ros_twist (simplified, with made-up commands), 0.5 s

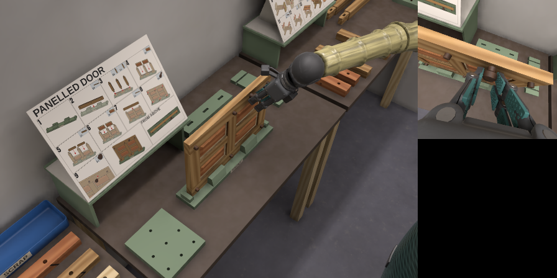R 725 -228 258, 56 -1 -83, -2 -100 0, 26. Camera 285 661 1187, 38 -54 -75, -81 -58 0

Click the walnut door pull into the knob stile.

twist: {linear: {x: 0.000, y: 0.000, z: 0.000}, angular: {x: 0.00, y: 0.00, z: 0.00}}
gripper: {position: 0.064}
